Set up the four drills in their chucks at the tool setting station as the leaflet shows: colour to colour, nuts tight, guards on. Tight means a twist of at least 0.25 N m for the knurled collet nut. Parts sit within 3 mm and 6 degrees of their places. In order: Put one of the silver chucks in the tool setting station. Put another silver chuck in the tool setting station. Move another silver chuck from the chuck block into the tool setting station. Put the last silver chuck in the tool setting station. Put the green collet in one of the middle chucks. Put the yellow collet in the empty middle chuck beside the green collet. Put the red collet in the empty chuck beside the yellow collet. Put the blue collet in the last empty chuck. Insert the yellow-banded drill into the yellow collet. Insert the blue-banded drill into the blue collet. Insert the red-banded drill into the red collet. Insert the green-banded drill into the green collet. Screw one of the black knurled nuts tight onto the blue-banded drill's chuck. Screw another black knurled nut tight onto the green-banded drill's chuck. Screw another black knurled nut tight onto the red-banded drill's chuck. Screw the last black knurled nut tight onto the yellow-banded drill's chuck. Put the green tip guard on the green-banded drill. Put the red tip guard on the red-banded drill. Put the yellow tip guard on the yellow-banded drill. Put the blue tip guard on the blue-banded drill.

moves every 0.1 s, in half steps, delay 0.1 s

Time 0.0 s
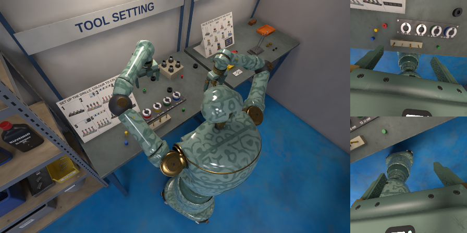C557 R570692430500600500586500551110e637661442 L474680423500600500586500550110e453644356

hold
L496504491500502500500
L491510475500504500500
R500498498 L480518453500508500500
L470526433500512500500
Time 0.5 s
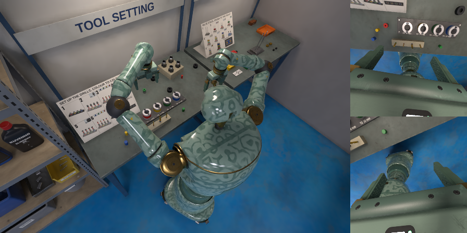C557 R570692430500600500586500551110e637661442 L473682420500600500587500548110e451645354

L463534420500516500500
L461538410498518498500
L458540407498518498500
L458540407498518500500
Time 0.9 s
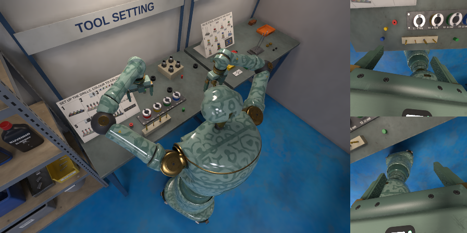C557 R570692430500600500586500551110e637661442 L464690402500600501593499537110e439650338

L458540405498518500500
L460540404498518500500
L460542404498518500500
L458540407498518498500
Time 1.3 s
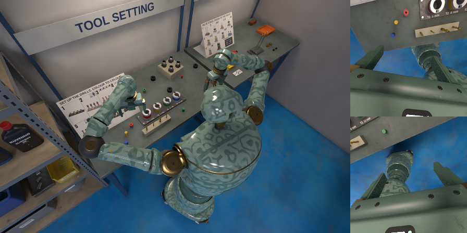C557 R570692430500600500586500551110e637661442 L455699381500600501597500524110e430660318

L459538410498516498500
L462536416498516500500
L472528432498512500500
L480518455498508500500
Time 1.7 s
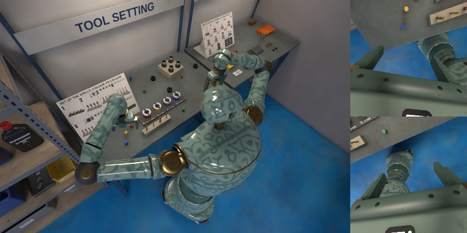C557 R570692430500600500586500551110e637661442 L447707363500600501599500512110e428670296

L489510476498506500500
L496504491
L499500496498500500500
hold
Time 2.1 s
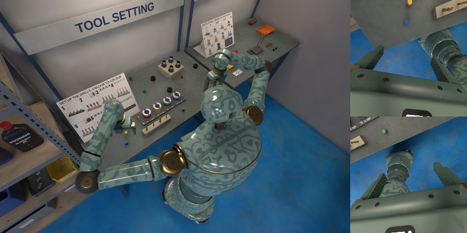C557 R570692430500600500586500551110e637661442 L444709358500600500600500509110e430674289

L500500500
B501498503
B504492512
B508485525
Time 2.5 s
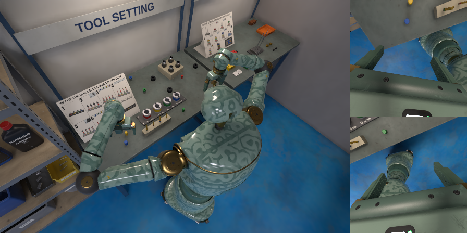C557 R569692430500600500585500552110e636661443 L444709357500600500599500510110e430674289

B512478537
B515472547
B518466556
B521462564
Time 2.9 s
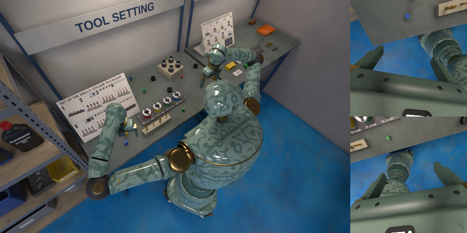C557 R563692441500600500578500562110e629661459 L448709353500600500597500522110e440674284

B524458571
B525456574
B526455575
B526456575
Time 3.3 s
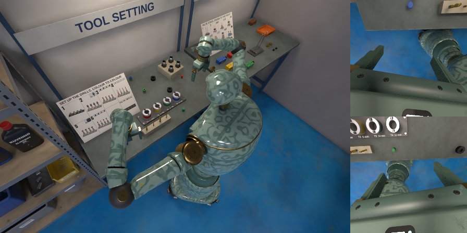C557 R548692457500600500563500578110e609661487 L455709346500600500590500543110e461674277

B524457572
B522460567
B520464561
B517469552
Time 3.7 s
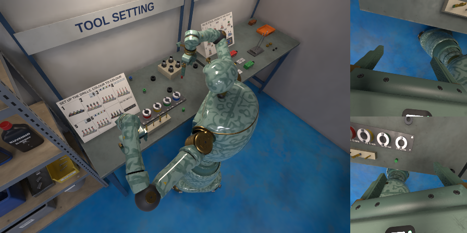C557 R530692469500600500545500589110e583661512 L463709341500600500579500561110e484674275

B514475541
B510482530
B505489518
hold
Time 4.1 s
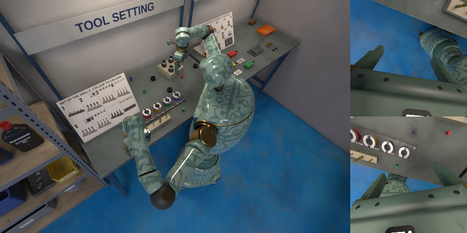C557 R520692474500600500534500594110e565661524 L467709339500600500571500570110e498674276

hold
hold
hold
hold
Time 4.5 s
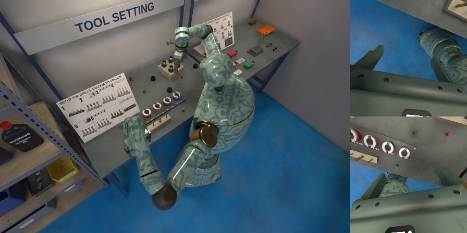C557 R519692473500600500534500594110e563661525 L468709338500600500571500570110e500674276

hold
hold
hold
hold
R498500519500506500460
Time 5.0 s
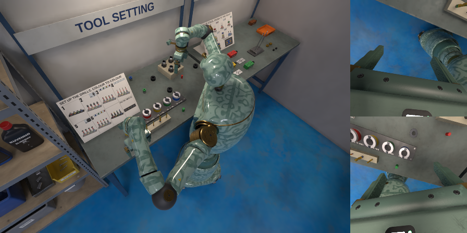C557 R520692473500600500534500594110e563661525 L468709338500600500571500570110e499674276

R496500542500514500460
R492502569500524500460
R488506592500534500486
R485514607500544500500
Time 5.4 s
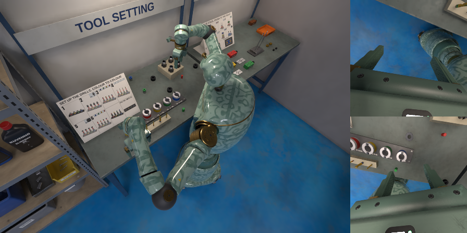C557 R518692482500600500544500590058e569662527 L468709338500600500571500570110e499674276

R483524616502552502500
R484536618502556500500
R485546613502558500500
R487562605502560502500
